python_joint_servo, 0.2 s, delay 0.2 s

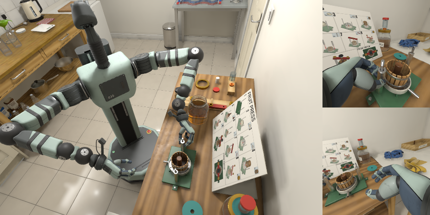R joints 116 62 51 119 8 7 -15, 520 -118 151, 5 82 -56, 100 -7 -1, 30, tips 12 18 104, 20 61 106, 5 61 105, -8 34 55. L joints 106 60 53 125 12 39 -7, 530 155 87, 35 -69 -64, -88 -47 2, 14, tips 13 -24 105, 20 -51 105, 5 -50 105, -8 -32 49. Torso joints 665. Base. Camera 920 -127 894, -61 29 -74, 53 84 -10
right.servo_j([2.017, 1.078, 0.887, 2.075, 0.135, 0.130, -0.266])
right.gripper.move(0.030)
right.move_thumb(0.012, 0.018, 0.104)
right.move_index(0.020, 0.061, 0.106)
right.move_middle(0.005, 0.061, 0.105)
right.move_ring(-0.008, 0.034, 0.055)
left.servo_j([1.845, 1.054, 0.926, 2.176, 0.207, 0.680, -0.122])
left.gripper.move(0.014)
left.move_thumb(0.013, -0.024, 0.105)
left.move_index(0.020, -0.051, 0.105)
left.move_middle(0.005, -0.050, 0.105)
left.move_ring(-0.008, -0.032, 0.049)
torso.move(0.665)
base.move(0.000, 0.000, 0.000)

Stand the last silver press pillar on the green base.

right.servo_j([2.017, 1.079, 0.887, 2.077, 0.136, 0.130, -0.266])
right.move_thumb(0.012, 0.018, 0.105)
right.move_middle(0.005, 0.060, 0.105)
right.move_ring(-0.009, 0.033, 0.055)
left.servo_j([1.896, 1.062, 0.939, 2.194, 0.279, 0.667, -0.067])
left.gripper.move(0.017)
left.move_thumb(0.013, -0.023, 0.104)
left.move_index(0.020, -0.053, 0.105)
left.move_middle(0.005, -0.052, 0.105)
